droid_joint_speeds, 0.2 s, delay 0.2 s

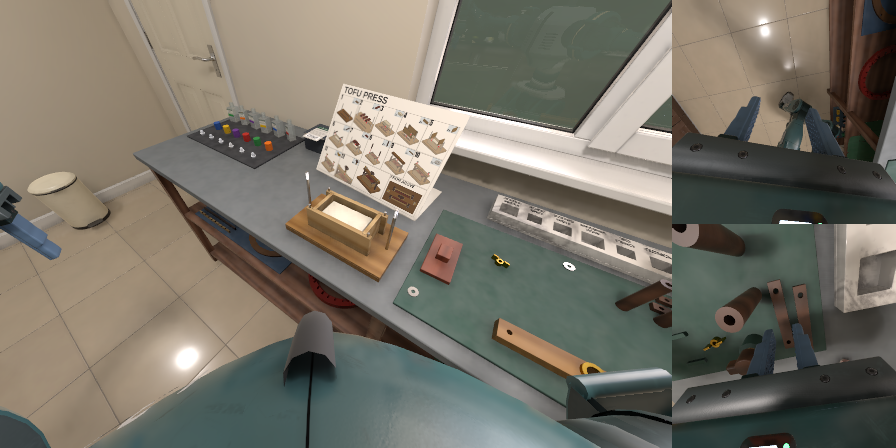R joints 96 102 -104 62 -87 82 -89, 224 -742 70, 0 0 -100, 75 -66 0, 23. L joints 138 91 -118 116 -81 108 52, 328 429 218, -1 -1 -100, 42 -91 0, 60. Torso joints 353. Base. Camera 110 -7 481, 69 -6 -72, -8 -100 0

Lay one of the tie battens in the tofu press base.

[-0.07, -0.06, -0.21, -0.08, 0.21, -0.21, -0.04, 0.79, 0.00, 0.00, 0.00, 0.00, 0.00, 0.00, 0.00, 0.46, 0.000, 0.000, 0.000, 0.00]
